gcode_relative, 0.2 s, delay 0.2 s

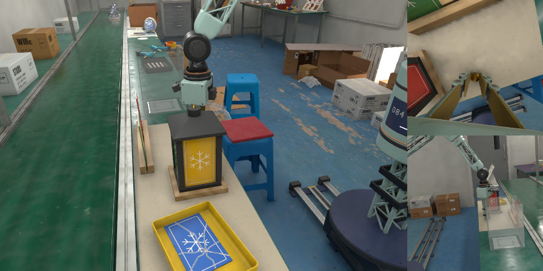R 876 -131 28, 0 0 -100, -47 -88 0, 28. Base. Camera 1063 739 551, -20 -85 -49, -97 24 -2

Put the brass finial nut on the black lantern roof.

G91 G1 X0.1 Y-0.1 Z37.1 A0.0 B0.0 C0.0 S0.1
